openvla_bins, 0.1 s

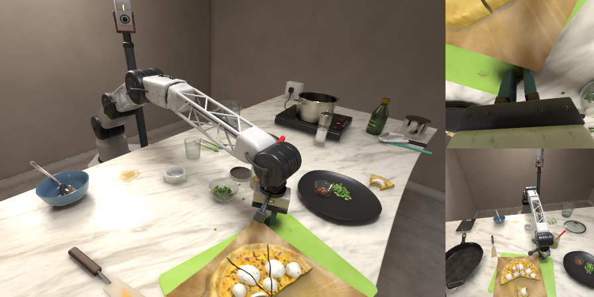R 132 202 654, -3 87 49, -96 -17 24, 17. Camera 508, 3 -87 -49

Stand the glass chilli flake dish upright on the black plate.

128 128 128 128 128 128 45
